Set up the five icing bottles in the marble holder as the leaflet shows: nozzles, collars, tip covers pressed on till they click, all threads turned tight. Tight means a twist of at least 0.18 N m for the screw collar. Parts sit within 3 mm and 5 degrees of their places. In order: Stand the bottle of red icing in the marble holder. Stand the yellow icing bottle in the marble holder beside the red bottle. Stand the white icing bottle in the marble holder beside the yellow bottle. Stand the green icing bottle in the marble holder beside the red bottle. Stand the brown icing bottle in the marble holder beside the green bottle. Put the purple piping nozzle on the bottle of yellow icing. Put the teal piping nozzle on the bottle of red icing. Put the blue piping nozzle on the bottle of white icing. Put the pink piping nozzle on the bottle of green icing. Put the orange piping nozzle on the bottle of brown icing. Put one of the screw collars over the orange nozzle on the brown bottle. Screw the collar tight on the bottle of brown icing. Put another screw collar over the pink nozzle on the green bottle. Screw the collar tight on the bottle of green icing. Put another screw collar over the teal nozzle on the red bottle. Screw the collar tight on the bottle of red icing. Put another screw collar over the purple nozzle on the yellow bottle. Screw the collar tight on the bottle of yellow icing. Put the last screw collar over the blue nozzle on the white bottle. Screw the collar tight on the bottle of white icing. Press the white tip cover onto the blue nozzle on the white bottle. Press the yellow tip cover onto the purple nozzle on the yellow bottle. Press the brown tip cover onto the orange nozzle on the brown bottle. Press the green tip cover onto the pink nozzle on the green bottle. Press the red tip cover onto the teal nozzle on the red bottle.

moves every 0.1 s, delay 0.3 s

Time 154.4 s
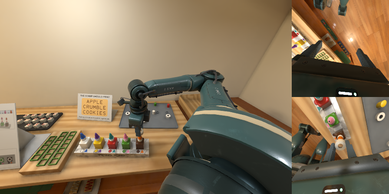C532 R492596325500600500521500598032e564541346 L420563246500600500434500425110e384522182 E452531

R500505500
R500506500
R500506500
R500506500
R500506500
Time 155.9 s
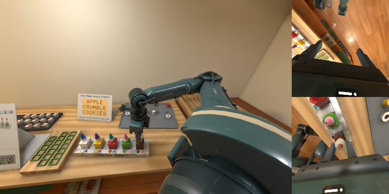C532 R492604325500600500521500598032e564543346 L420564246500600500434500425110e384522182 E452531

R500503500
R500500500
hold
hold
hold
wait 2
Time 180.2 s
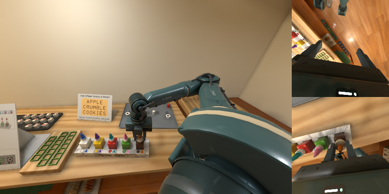C532 R492609325501600500600499500032e563545346 L420564246500600500434500425110e384521181 E452531

R500500500500512500500
R500500500500513500500
R500500500500513500500
R500500500500512500500
R500500500500509500500
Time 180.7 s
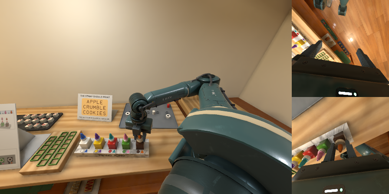C532 R493609325500600500597500476032e564545346 L420564246500600500434500425110e384521181 E452531

R500500500500497500500
hold
hold
hold
hold
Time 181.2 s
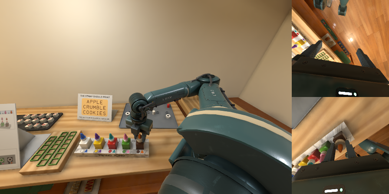C532 R493609325501600500593499464032e563546346 L420564246500600500434500425110e384521181 E452531

R500500500500500500511
hold
hold
hold
hold
hold
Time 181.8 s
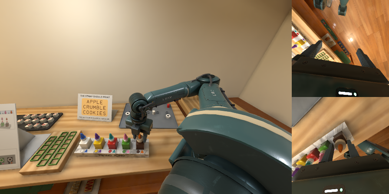C532 R493609325501600500594499466043e563546346 L420564246500600500434500425110e384521181 E452531

R500489500
R500477500500500500504
R501473503500497500500
R503475507500492500500
R505481514500482500500
R507486521500473500500
R509490525500469500500
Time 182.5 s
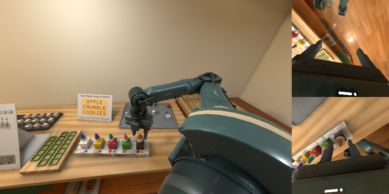C532 R493601326500600500595500468047e564544346 L420564246500600500434500425110e384521181 E452531

R511492525501467500500
R511495525501467500500
R511497525500467500500
R512498524500466500500
R513498523501467500500
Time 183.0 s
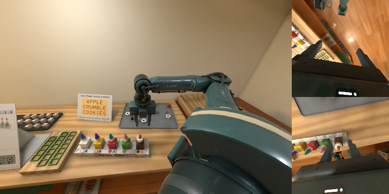C532 R496594335500600500600500508047e571543342 L420564246500600500434500425110e384521181 E452531

R513499523501467500500
R513501522500466500500
R514505522500466500500
R515509522501467500500
R515514521501467500500
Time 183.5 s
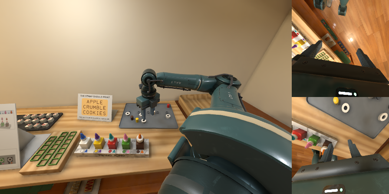C532 R503593349500600500573500568047e577544339 L420564246500600500434500425110e384521181 E452531

R515518521500466500496
R516519520500467500500
R517517520501467500500
R518513520501466500500
R518509519500467500500
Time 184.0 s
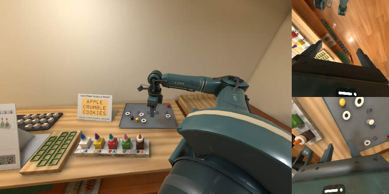C532 R511599361500600500519500598045e581545336 L420564246500600500434500425110e384521181 E452531

R518505518500467500500
R519502518501467500500
R520502518501466500500
R520503517500466500500
R520505517500466499500e504504497 Le500500501
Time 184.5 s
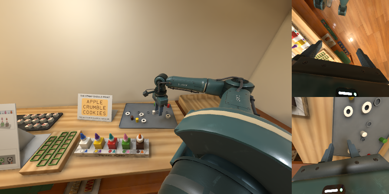C532 R519605370500600500465500594043e584545333 L420564246500600500434500425110e384521181 E452531

R521506516500467499500
R522508516501467500500
R523512515501467500504
R520515514500470500500
R518518512500474499500
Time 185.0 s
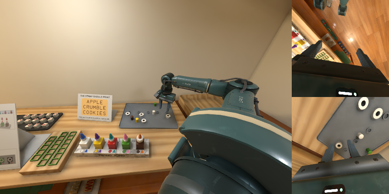C532 R531607380500600499414500551043e587546331 L420564246500600500434500425110e384521181 E452531

R511519507501483499500
R504517503501492500500
R501511501
hold
hold
